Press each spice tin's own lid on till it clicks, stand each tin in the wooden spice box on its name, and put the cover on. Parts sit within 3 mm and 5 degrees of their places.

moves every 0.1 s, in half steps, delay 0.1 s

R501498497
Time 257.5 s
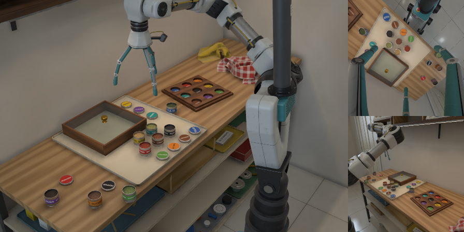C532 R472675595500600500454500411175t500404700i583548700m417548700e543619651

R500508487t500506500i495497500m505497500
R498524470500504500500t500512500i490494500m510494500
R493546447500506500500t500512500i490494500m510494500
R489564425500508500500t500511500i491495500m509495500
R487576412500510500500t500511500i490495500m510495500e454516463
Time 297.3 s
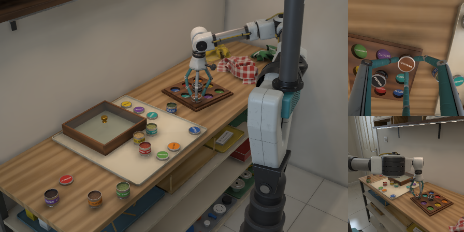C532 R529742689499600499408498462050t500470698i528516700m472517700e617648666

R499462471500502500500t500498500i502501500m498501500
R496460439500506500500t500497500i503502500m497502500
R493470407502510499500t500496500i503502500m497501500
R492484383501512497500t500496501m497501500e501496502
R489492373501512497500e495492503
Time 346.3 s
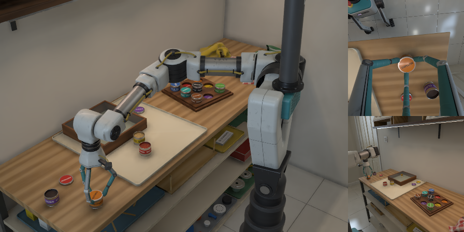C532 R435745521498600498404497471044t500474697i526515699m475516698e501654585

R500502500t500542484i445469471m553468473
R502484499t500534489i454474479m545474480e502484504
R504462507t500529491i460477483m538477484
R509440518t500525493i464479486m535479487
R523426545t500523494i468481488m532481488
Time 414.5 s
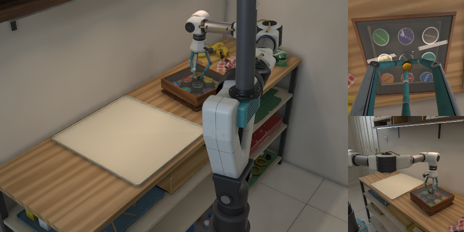C532 R531733717500600500401500485012t500489697i512507698m490506697e596651650

hold
hold
hold
R500490496
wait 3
R504500503495502503500
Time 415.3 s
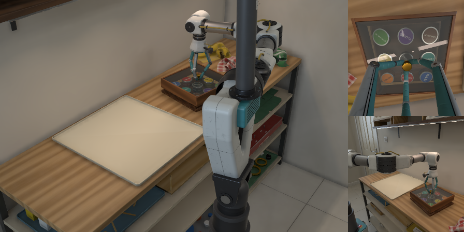C532 R531733717500600500401500485012t500489697i512507698m490506697e596651650

R505506511490506503500
R505510509t501518493m525486488e468490512
R502508504e478492509
R502502490e491496505
R501498484
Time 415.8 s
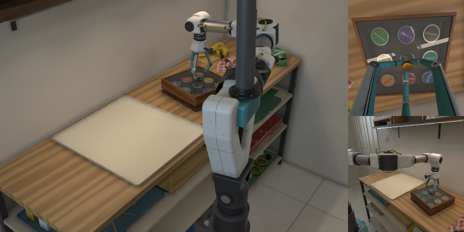C532 R531735718499600496401498488012t500489697i512506698m490506697e593650651

R501498484
R500498487503500501500
R502504490504500500500
R501508493504500500500
R502508495
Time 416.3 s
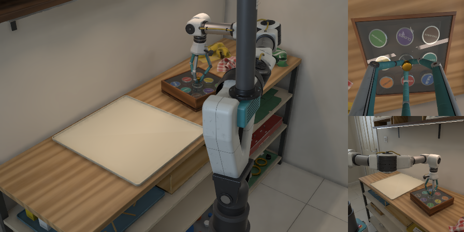C532 R531737716499600498401499488012t500489697i512506698m490506697e595651650

hold
R501496497
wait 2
R501498497t500509497i486491494m513493495
R503496496t500501500i500500501m500500501
R503494496t500499500i501500500m499500500
R503492496t500498500i501501500m499501500
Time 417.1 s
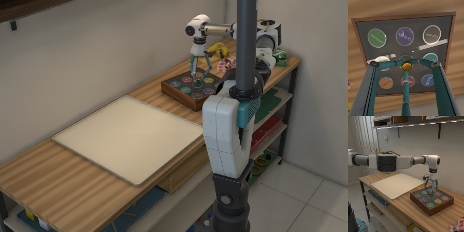C532 R531738716499600498401499488014t500488698i513507698m489507698e595651650

R501482497t500498499i501501499m498501499
R500466496t500498500i502501500m498501500
R501438488t500490501i507504500m492504500
R504414478t500482501i513507500m486508500
R510400461t500478501i515509500m483510501
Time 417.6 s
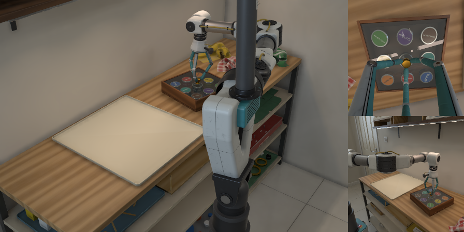C532 R531731716499600498401498488030t500479698i520511699m482511698e596651650

R512394449t500488501i510506501m489506501
R511406447m496502501
R511426452
R506456468500500500500t500501500i499500500
hold
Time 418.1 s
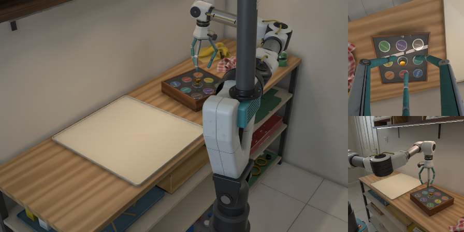C532 R533712706498600499401498488061t500463700i532519700m468518700e603652647

hold
R501496497
hold
hold
hold
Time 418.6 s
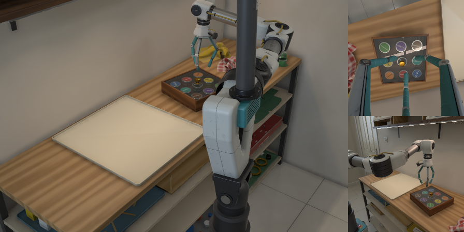C532 R534711705498600498401498488060t500464700i532519700m468518700e604652646

hold
hold
hold
